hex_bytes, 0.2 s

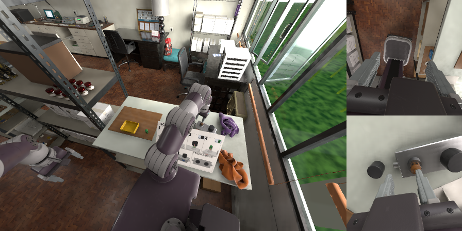R 217 761 560, 0 100 0, 80 0 -60, 46. L -473 561 140, 0 100 0, 36 0 93, 94. Base. Head -69 52. Camera 874, 0 79 62, 100 0 0

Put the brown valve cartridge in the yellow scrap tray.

8148E68007FE7EA7AD83D7FB8017FE800800800000800800800800800
